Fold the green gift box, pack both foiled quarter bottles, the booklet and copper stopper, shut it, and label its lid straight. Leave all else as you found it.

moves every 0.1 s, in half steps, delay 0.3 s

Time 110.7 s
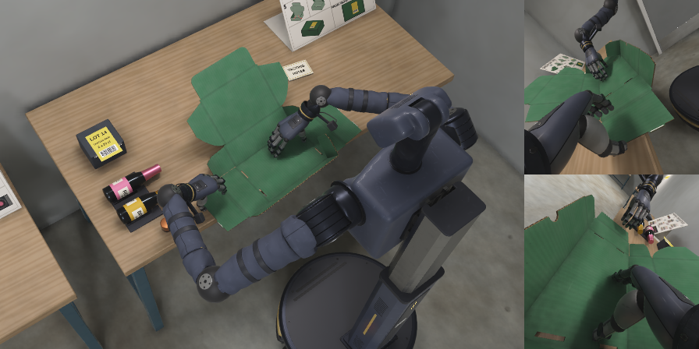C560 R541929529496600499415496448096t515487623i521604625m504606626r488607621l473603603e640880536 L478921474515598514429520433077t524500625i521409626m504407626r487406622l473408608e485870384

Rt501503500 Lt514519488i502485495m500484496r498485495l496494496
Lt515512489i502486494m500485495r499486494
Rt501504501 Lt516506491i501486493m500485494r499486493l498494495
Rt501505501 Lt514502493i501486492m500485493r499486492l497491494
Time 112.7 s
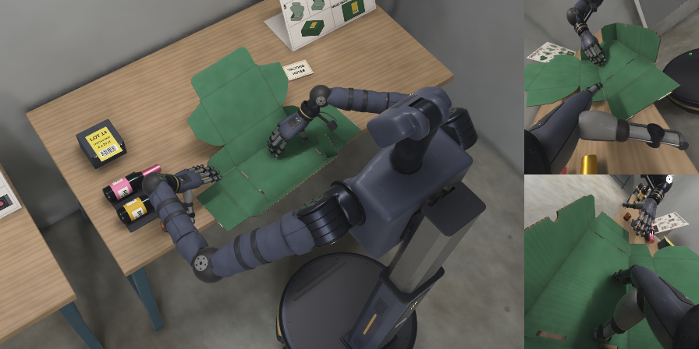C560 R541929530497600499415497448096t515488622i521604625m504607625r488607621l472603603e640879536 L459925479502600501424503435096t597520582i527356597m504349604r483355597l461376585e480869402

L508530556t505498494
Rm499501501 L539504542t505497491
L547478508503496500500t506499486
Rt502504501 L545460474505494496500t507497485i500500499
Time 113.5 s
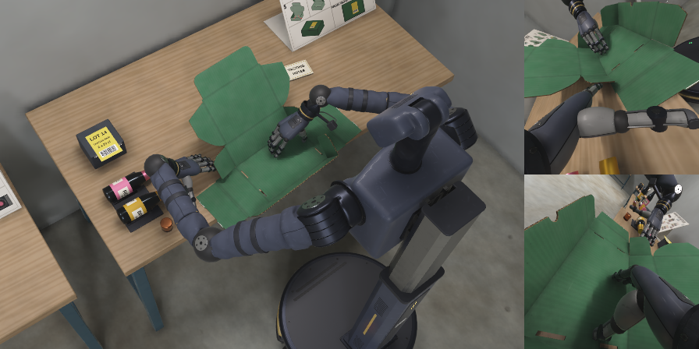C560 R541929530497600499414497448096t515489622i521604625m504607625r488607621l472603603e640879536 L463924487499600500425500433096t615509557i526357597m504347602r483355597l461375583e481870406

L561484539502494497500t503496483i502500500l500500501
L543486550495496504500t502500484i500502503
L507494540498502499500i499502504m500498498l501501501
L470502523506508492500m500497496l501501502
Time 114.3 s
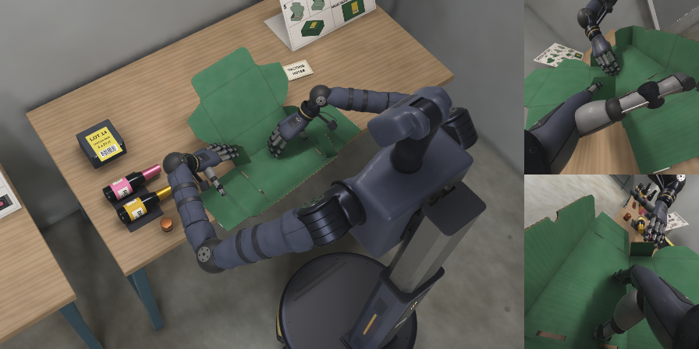C560 R541929530497600499415497448096t515489622i521604625m504607625r488607621l472603603e640879536 L476919495510599509428514432096t623495533i527356597m505346600r483355597l462376584e483873406

L496502502m500504505l500500499
Rt501504501 Lm500507508l500500501
Lm501504504
hold
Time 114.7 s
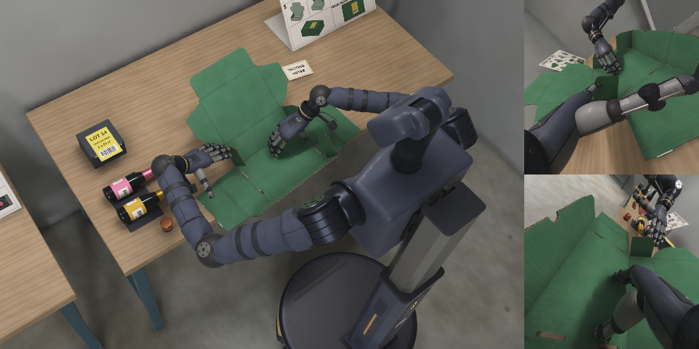C560 R541929529497600499415497448096t515489622i521604625m504606625r488607621l472603603e640879536 L473919495513598511426517435096t622499532i527357597m504345601r483355597l461376583e483873408

Lt497505515i498505506r501507508l503504505
Lt496500524i497504505m500498498r502512511l505506507
Lt495490529i497504505r503512511l506505505
Lt493491525i498512510r502513510l502506506
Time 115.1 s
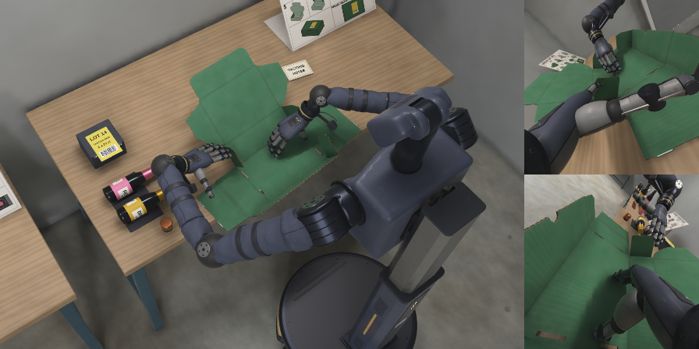C560 R541929529497600499414497448096t515489622i521604625m504606625r488607621l472603603e640879536 L472919495513599511426517434096t621501535i527358598m504350605r483357599l462377586e483873408

Lt490493523i499512510m500507506r501514509l501510508
Lt488497521i499513509m500511510r500514508l500508507
Rm498501500 Lt486495520i499513508r501515507l501510507
Lt487492516i499514507m500506505r501515506l502509506
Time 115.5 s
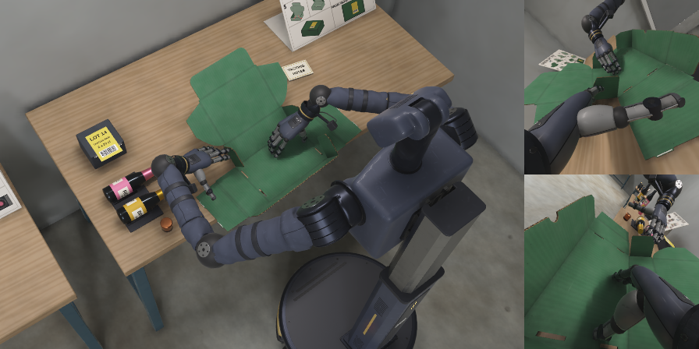C560 R541929529497600499414497448096t515489622i521604625m504606625r488607621l472603603e640879536 L472920495513599511426517434096t613493569i523370609m504350606r485374613l467386595e483873408

Lt489494512i499514507r501515505l502510506
Lt492497508i499515505r501515504l502509505
Lt494500505i499515504r501511502l503511505
Lt495501504i499515503r500508501l503510504
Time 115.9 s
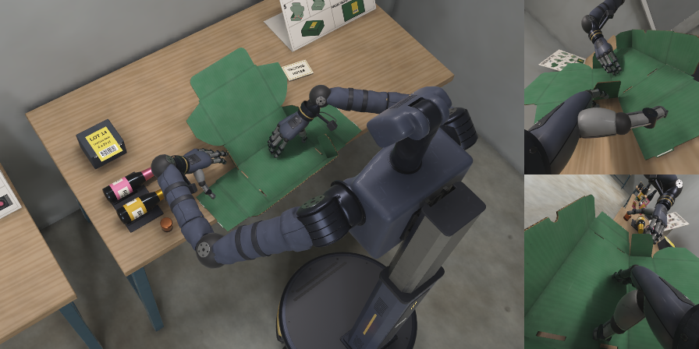C560 R541929529497600499414497448096t515489622i521604625m504607625r488607621l472603603e639879536 L472920495513599511426517434096t597486592i522386618m504361615r486393622l469398603e483873408

Lt496501504i500512503r500506500l502506503
Li500510502r500505499
Rm499501501 Lt498501502i500510502r500504499
Lt498500502r500504499l500498500
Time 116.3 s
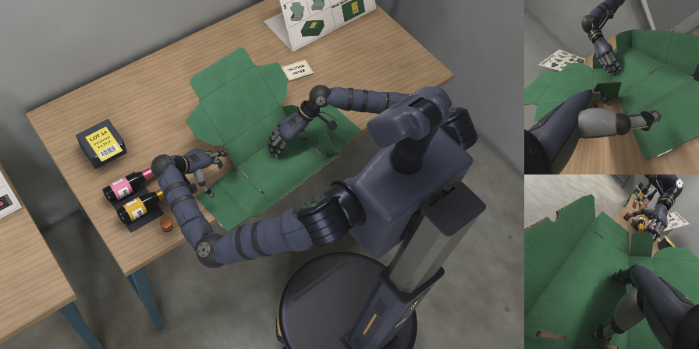C560 R541929529498600499414497448096t515489622i521604625m504607625r488607621l472603603e639879536 L472920495513599511426517434089t590487598i521405623m504361615r487406624l472410609e483873408

L507498500t476508516i500505501m500539510r500500498l500502500
L524488498501502498500t447508523m500544510r500501499l500502500
L542480497502500497500t432504520r500504499
L558480496504500495500t450500509m500512500
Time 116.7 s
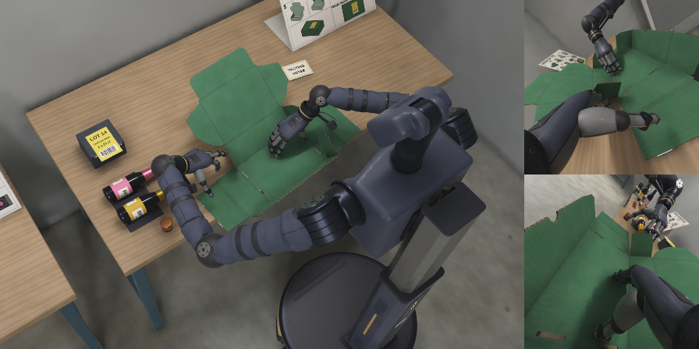C560 R541929529497600499414497448096t515489622i521604625m504607625r488607621l472603603e639879536 L473919495513599511426517435082t583490604i521414625m504370620r487411622l472411609e483873408

Rm498501502 L568496496t476496502m500511500
L569520502501500498500t493503500i500502500m500501500l501500500
L566534509500500500500t499490500i499508499m500504500
L567530518496500502500t501476497i499514498m500507499e512516501
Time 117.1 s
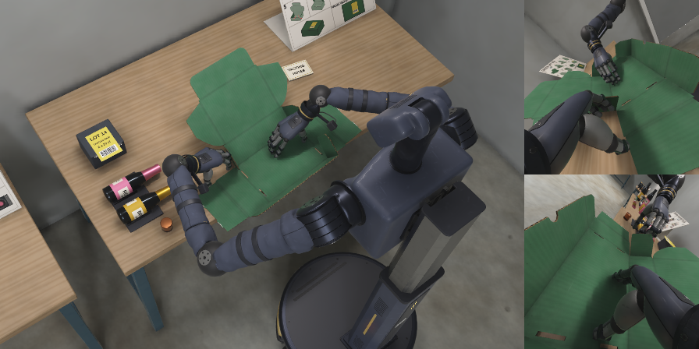C560 R541929529497600499414497448096t515489622i521604625m504606625r488607621l472603603e639879536 L486916494515598513426520435067t516493625i521415626m504407625r487414621l472413609e485875401

R500520500 L562518527492502507500t502468495i499516498m500511499
L550506540490508513500t500507500i500492501m500504500
Rm498501500 L534504548490514513500
L514510548492518511500i501487501
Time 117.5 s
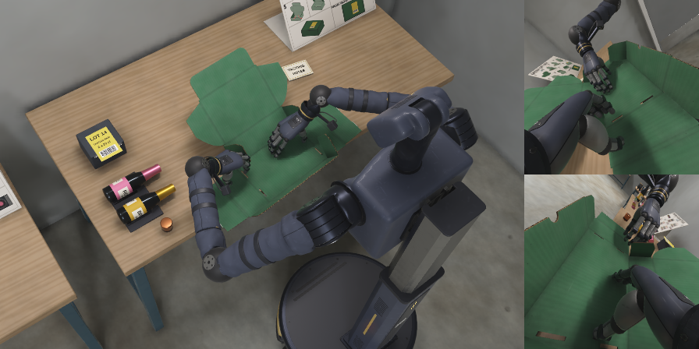C560 R541929529497600499414497448096t515489623i521604625m504606626r488607621l472603603e640880536 L501921497512599510426516435035t516472623i520429624m504417625r487415621l472413609e487878402

L497516543492518507500
L489518537494514505500m500499500l500499500
L491516528498510503500
hold
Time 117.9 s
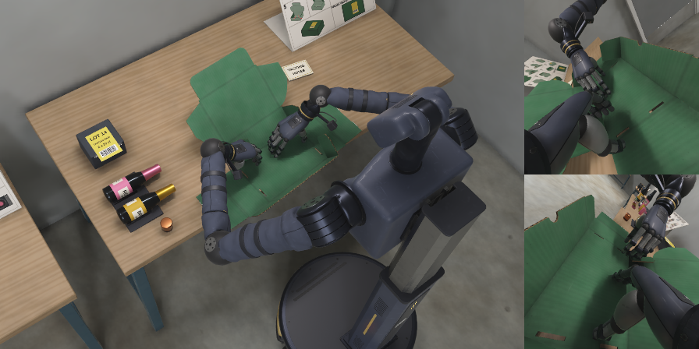C560 R541929529497600499415497448096t515489623i521604625m504606625r488607621l472603603e639879536 L505923506505600503417505444059t515490625i521416626m504416625r487415621l473414609e488878417

L499498494500498500500
L502486474500492500500
L500480457500488500500r501500500
L493480450500486500500
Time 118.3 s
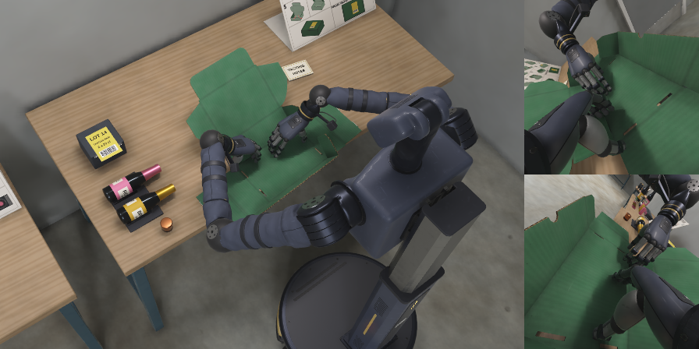C560 R541929529497600499415497448096t516489623i521604625m504606625r488607621l472603603e639879536 L504924509503600501415503447060t515491625i521416625m504416625r487415621l473413609e489878421

L483484450500486500500
L472492454497488500500
Rm498502500 L463498462497488500500r499500500
L458504469497490500500
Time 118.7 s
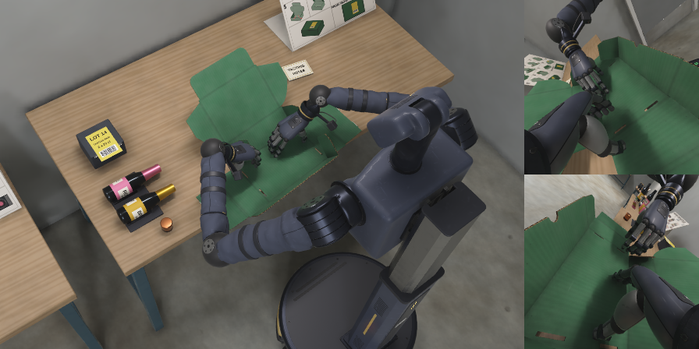C560 R541929529497600499415497448096t516489623i521604625m504606625r488607621l472603603e639879536 L503920498502600502421503439061t515491625i521416625m504416625r488415621l473413609e486877407

L461508465496488502500
L467506458499484502500
L477502445501476498500
Rt500504501 L487500430502470497500
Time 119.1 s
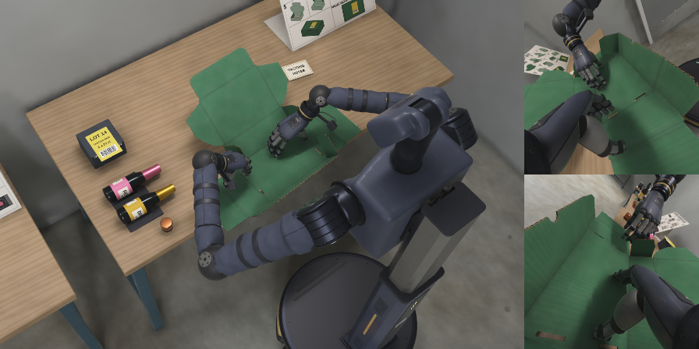C560 R541929529498600499415497448096t516489623i521604625m504606625r488607621l472603603e639879536 L495920490501600500427501432061t515491625i521416625m504416625r487415621l473413609e484874398

L496498429504470498500
Rm498502501 L498498443504474498500
L498500463502482497500
hold
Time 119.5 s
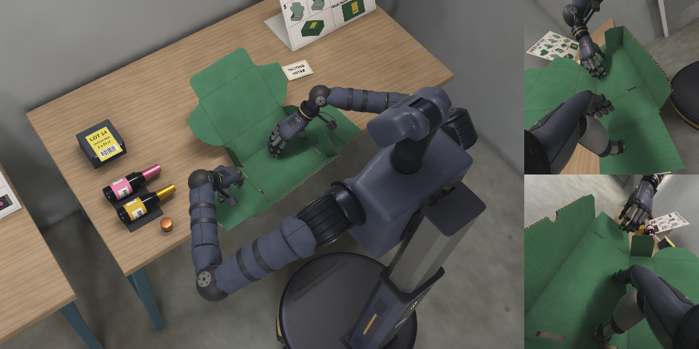C560 R541929529498600499414497448096t515489623i521604625m504606625r488607621l472603603e639879536 L492919475502600503442503418061t515491625i521416625m504416625r487415621l473413609e485866379

Rm499502501
L498502503
hold
hold
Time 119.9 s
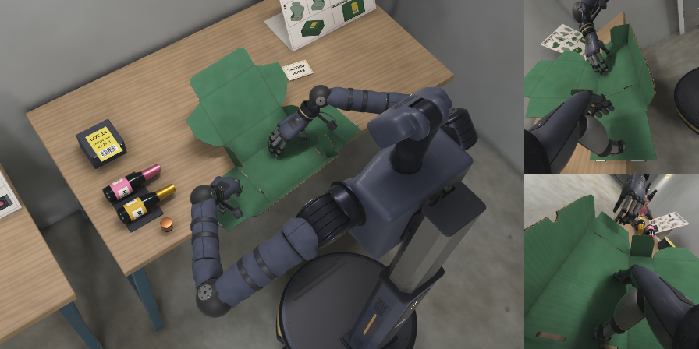C560 R541929529497600499414497448096t515489623i521604625m504606625r488607621l472603603e639879536 L492919470502600504449505414061t515491625i521416625m504416625r487415621l473413609e485862372

Rm498502501
hold
hold
hold
hold
Rt500503500
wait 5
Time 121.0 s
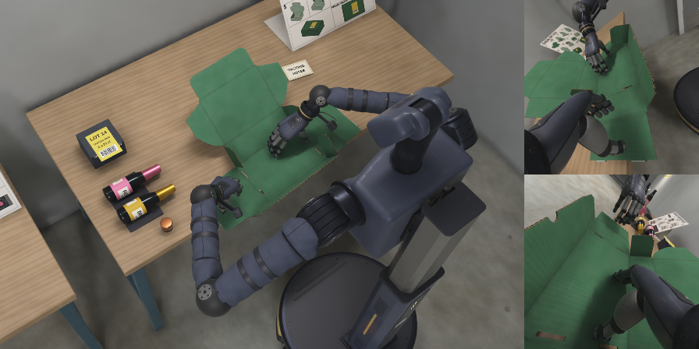C560 R541929529497600499414497448096t515489622i521604625m504606625r488607621l472603603e639879536 L492919470503600504449505414061t515491625i521416625m504416625r487415621l473413609e485862372

hold
hold
hold
hold
hold
hold
Rt499503501
hold
hold
hold
Rm498502500
hold
hold
hold
Rm498503501
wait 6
Rt500503500
hold
hold
hold
hold
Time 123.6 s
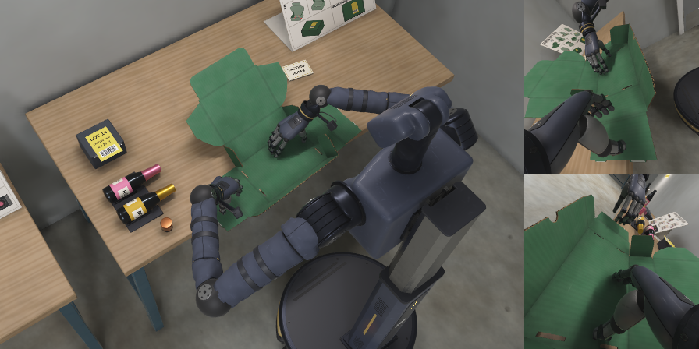C560 R541929529497600499414497448096t515489622i521604625m504606625r488607621l472603603e639879536 L492919470502600504449505414061t515491625i521416625m504416625r487415621l473413609e485862372

hold
hold
hold
hold
Rm498502500
hold
hold
Rm498501501
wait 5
Rm498500501
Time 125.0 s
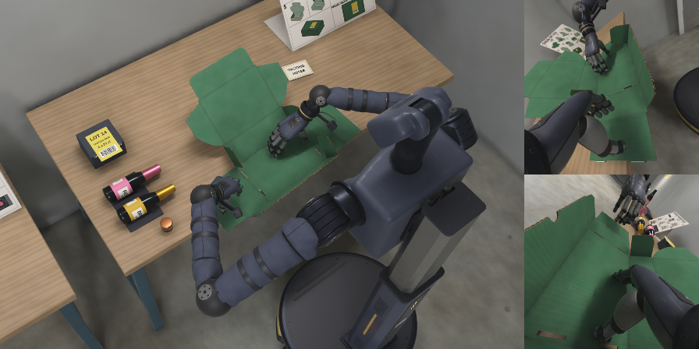C560 R541929529497600499414497448096t515489622i521604625m504607625r488607621l472603603e639879536 L492919470503600504449505414061t515491625i521416625m504416625r487415621l473413609e485862372

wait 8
Rm499499501
hold
L502506494500496500500
L511512476500488500500
L522518454501480498500
L533524440501472498500
L538526436502470501500
L535524441503472500500
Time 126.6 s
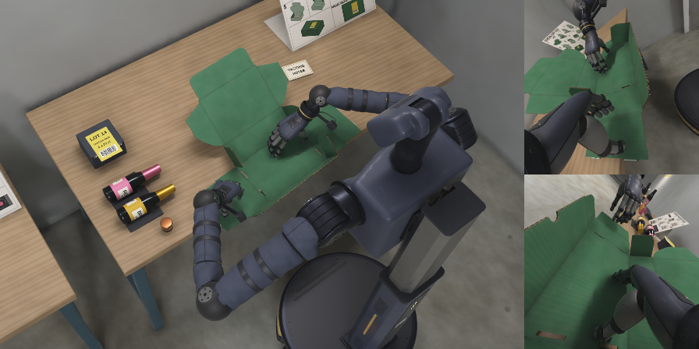C560 R541929530497600499414497448096t515489622i521604625m504607625r488607621l472603603e639879536 L495921465502600505457505410061t515491625i521416625m504416625r487415621l473413609e486857365

L533520447501474498500
L529518454501478498500e502454481
Rm498499501 L527518460501482498500e510476480
L526518462501484498500e531502466
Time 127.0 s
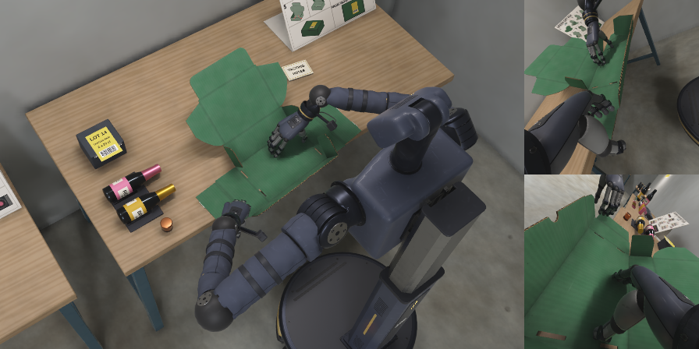C560 R541929529497600499414497448096t515489622i521604625m504607625r488607621l472603603e639879536 L503926451501600507477507403061t515491625i521416625m504416625r487415621l473413609e486841356

L527518460500484500500e554522448
Rm498498501 L537522451498488499500e569526442
L550526450498494499500e575526444
L559524472e570538460
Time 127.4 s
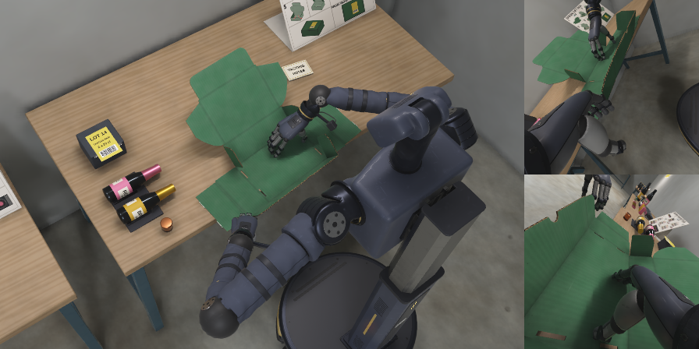C560 R541929529497600499414497448096t515489622i521604625m504607625r488607621l472603603e639879536 L510929442501600509490509401061t515491625i521416625m504416625r487415621l473413609e493840349

Rm499498501 L563520500e560552477
L556514532e547570498
L542504554500500500500e530576517
L499486557e487544530
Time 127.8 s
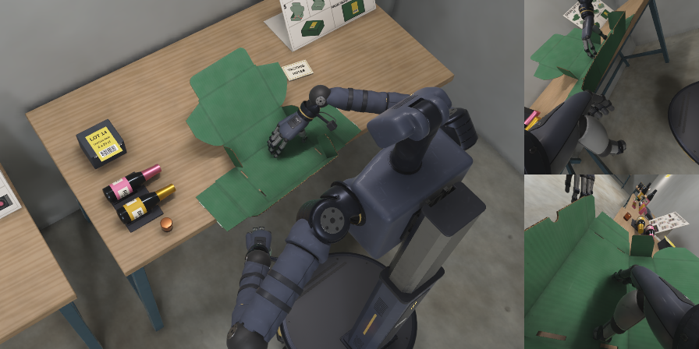C560 R541929529497600499414497448096t515489622i521604625m504607625r488607621l472603603e639879536 L522934436501600508493508401061t515491625i521416625m504416625r487415621l473413609e509849340

L459468551e448506536
Rt501503501 L441460551
Rm499498502 L443458555
L455458563
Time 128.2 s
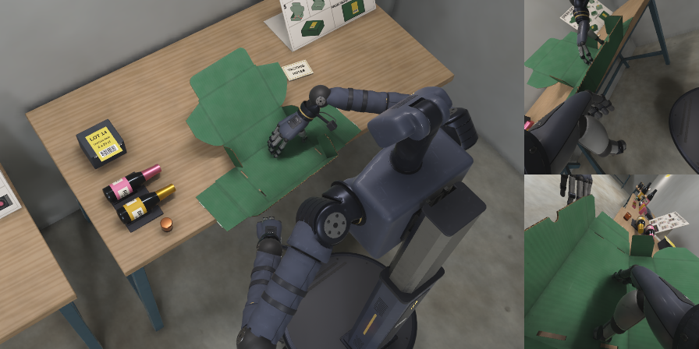C560 R541929529498600499414497448096t515489622i521604625m504607625r488607621l472603603e639879536 L524931447500600508493508401061t515491625i521416625m504416625r487415621l473413609e507859345

L470460573
L493466580
L513474580
L526482572500508500500
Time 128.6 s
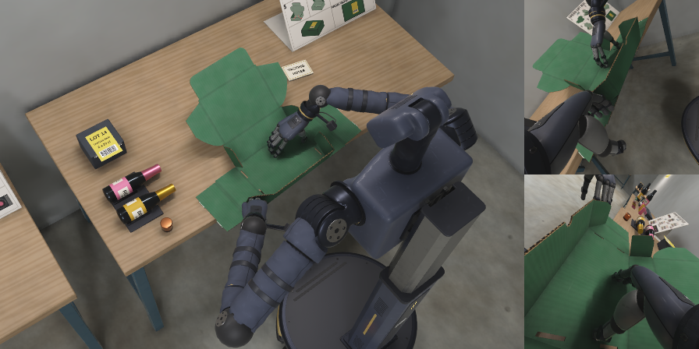C560 R541929529497600499414497448096t515489622i521604625m504606625r488607621l472603603e639880536 L514922460501600508493508401060t515491625i521416625m504416625r487415621l473413609e497861356

L533490563500518500500
L532498544500524500500
L527504528500528500500
L520506517501530498500
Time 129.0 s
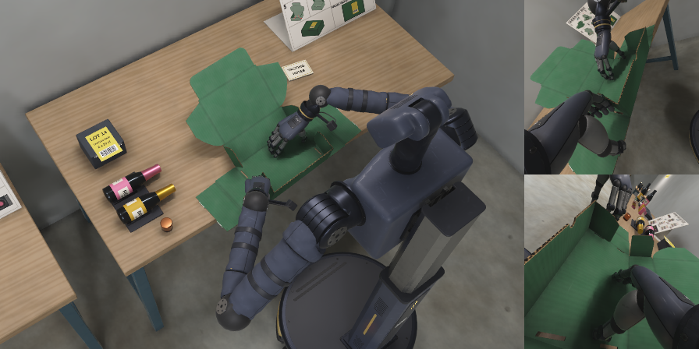C560 R541929529497600499414497448096t515489622i521604625m504606625r488607621l472603603e639880536 L520918476501600508487508401060t515491625i521417625m504416625r487415621l473413609e497877371

L516506512501530498500i500498500
Rm499499501 L514508508500526500500
Rt500503500 L511508506498524499500
L508508503500522497500
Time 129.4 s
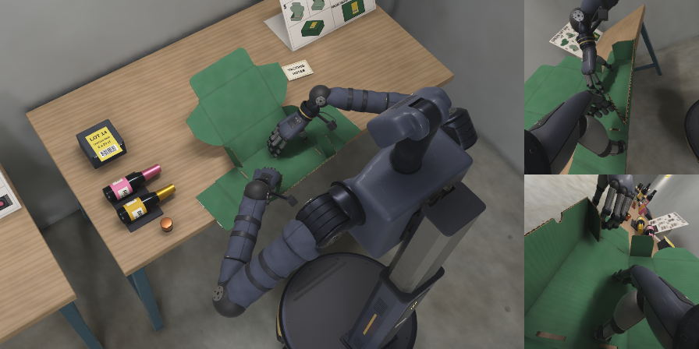C560 R541929529497600499414497448096t516489622i521604625m504606626r488607621l472603603e639880536 L525918480503600508465508407060t515491625i521417625m504416625r487415621l473413609e494878378

L506508502501520498500
L506508502500518500500
L508506503498518499500
L506506502498518499500
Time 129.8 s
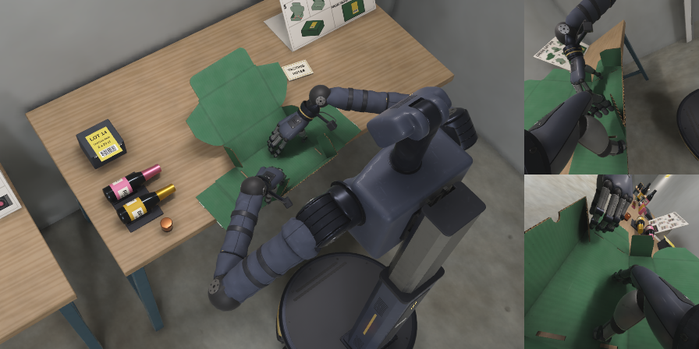C560 R541929530497600499414497448096t516489622i521604625m504607625r488607621l472603603e639880536 L527920481504600507449509414061t515491625i521416625m504416625r487415621l473413609e491877381

L506506502500516500500
hold
Rm498498501 Li501499500
L494500501500494500500
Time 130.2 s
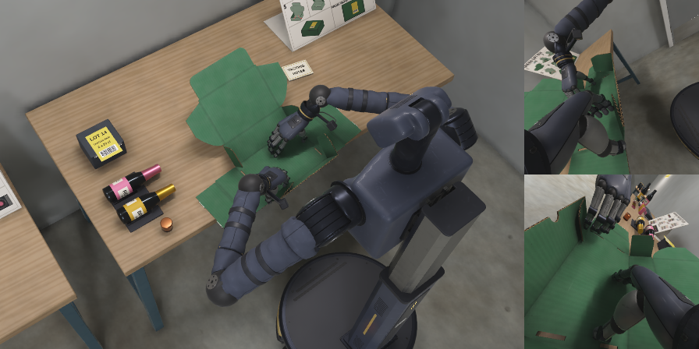C560 R541929530497600499414497448096t516489622i521604625m504607625r488607621l472603603e639879536 L529921481505600506438508422061t515491625i521415625m504416625r487415621l473413609e490877384

L489498502500486500500
L487496500500480500500
Rt500503501 L486496499500478500500i500501500
L486496499498478499500
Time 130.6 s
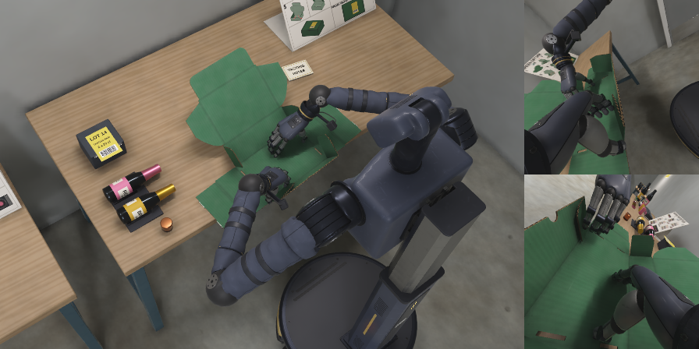C560 R541929529497600499414497448096t515489622i521604625m504607625r488607621l472603603e639879536 L529921481505600507442509419061t515491625i521414625m504416625r487415621l473413609e491877383

Rm499498501 L484494501498478499500
L487494500500476500500i500501500
L486496499500476500500i500501500
L485498496500480500500i500501500
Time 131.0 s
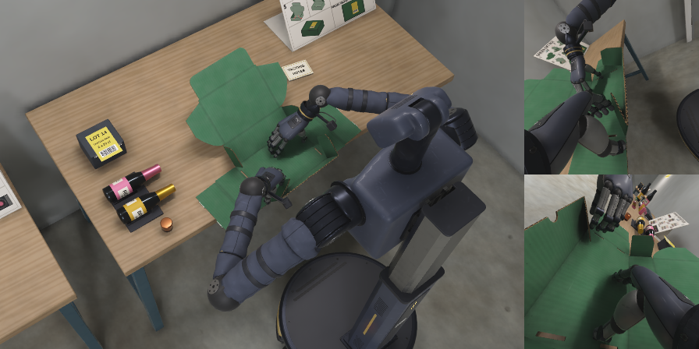C560 R541929529497600499414497448096t515489622i521604625m504606625r488607621l472603603e639880536 L526919480504600507457508410061t515491625i521415625m504416625r487415621l473413609e492876380

L485498494499482502500
L486498492499480502500
L486498492500480500500
L484500488500482500500
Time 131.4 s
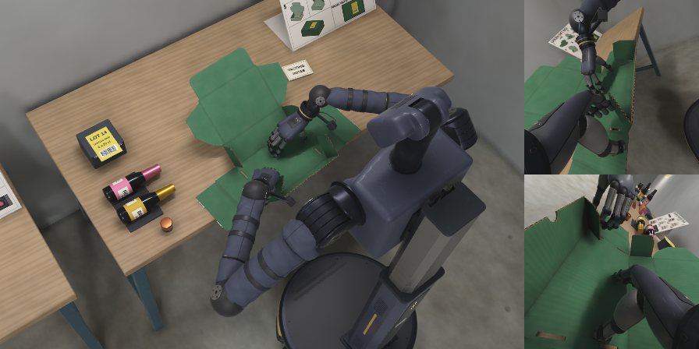C560 R541929529497600499414497448096t515489622i521604625m504606625r488607621l472603603e639880536 L523918479503600508472508404061t515491625i521416625m504416625r487415621l473413609e494877376

L480500483500482500500
L475502474500484500500
L469504464500488500500
L463494457e489442452
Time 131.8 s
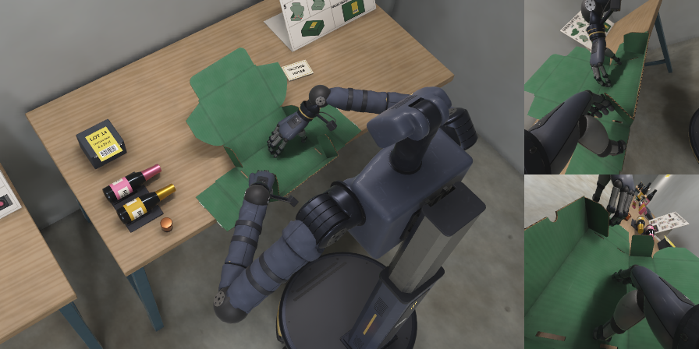C560 R541929529497600499414497448096t515489622i521604625m504606625r488607621l472603603e639879536 L519917475501600509488509401061t515491625i521416625m504416625r487415621l473413609e496876371

L461480453498496499500e479420452
L459464454500494493500
L462454461502494484500
L474466488504492475500
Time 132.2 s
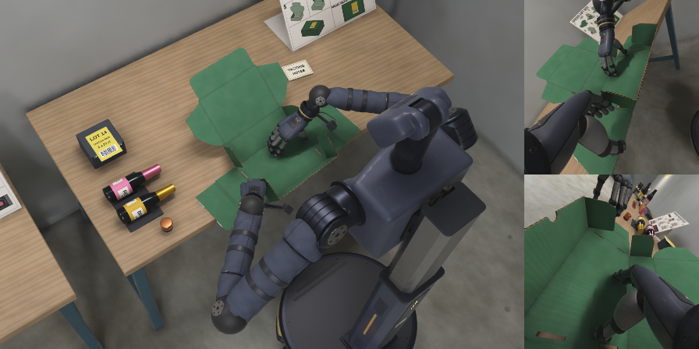C560 R541929529497600499414497448096t515489622i521604625m504606625r488607621l472603603e639879536 L512915466501600509493509401061t515491625i521416625m504416625r487415621l473413609e493862360

L486484515504488468500
L489490524505488466500
L489492524505488466500
L489492524505488466500
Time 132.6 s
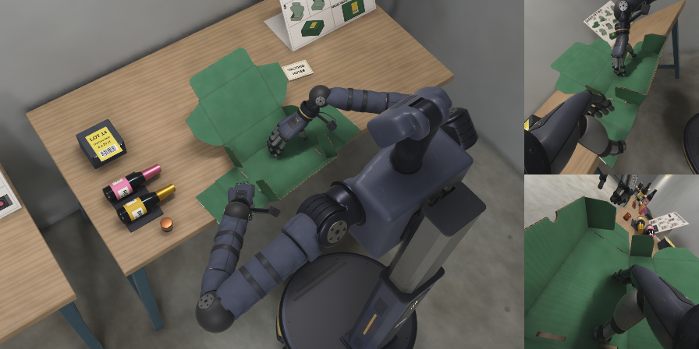C560 R541929529497600499414497448096t515489622i521604625m504606625r488607621l472603603e639879536 L507908463518598512502512401060t515491625i521416625m504416625r487415621l473413609e486842357

L491492526507488468500
L492492524507488468500
L492494524507488465500
Rm499499502 L492494524507488465500
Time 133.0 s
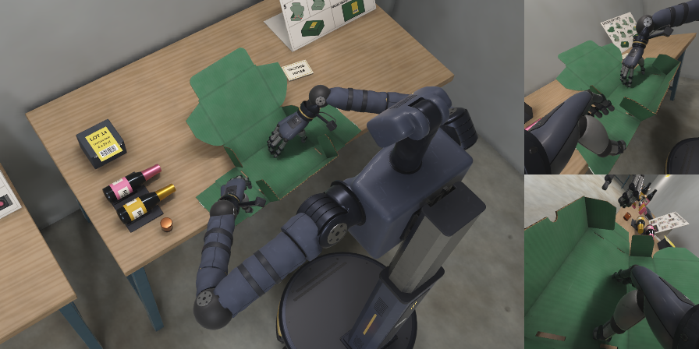C560 R541929529497600499414497448096t515489622i521604625m504606625r488607621l472603603e639879536 L506905468540590519514515402060t515491625i521416625m504416625r487415621l473413609e486845359

L492492524505488466500
L492492524505488466500
L492494524505488466500
L492496524507488468500
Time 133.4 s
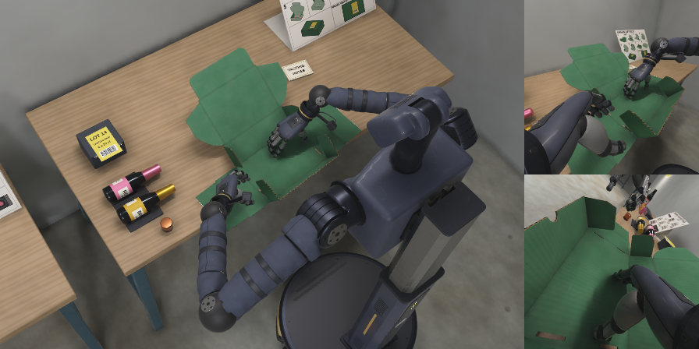C560 R541929529497600499414497448096t515489622i521604625m504606625r488607621l472603603e639879536 L506903473560575528527514405060t515491625i521416625m504416625r487415621l473413609e489854360

L492496524507486468500
L493494522505486466500
L495494524505488466500
L495496524505488466500
